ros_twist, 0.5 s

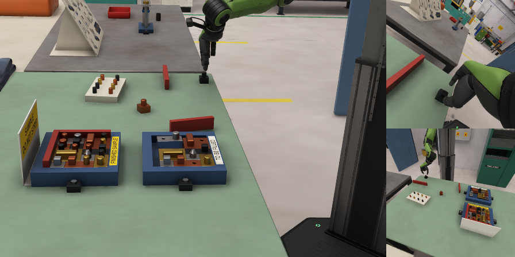R 345 -467 63, 1 0 -100, -67 -74 -1, 21, tips 15 22 124, 15 72 126, 6 43 75, -10 40 66. Base. Camera 1647 640 558, -69 -61 -39, -67 74 4

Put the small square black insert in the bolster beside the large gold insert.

twist: {linear: {x: 0.000, y: -0.001, z: -0.050}, angular: {x: 0.04, y: -0.02, z: -0.02}}
gripper: {position: 0.006}
thumb: {thumb_x: 0.000, thumb_y: 0.018, thumb_z: 0.000}
index: {index_x: 0.000, index_y: -0.023, index_z: 0.000}
middle: {middle_x: 0.000, middle_y: 0.000, middle_z: 0.000}
ring: {ring_x: 0.000, ring_y: 0.000, ring_z: 0.000}
cmd_vel: {linear: {x: 0.000, y: 0.000}, angular: {z: 0.000}}
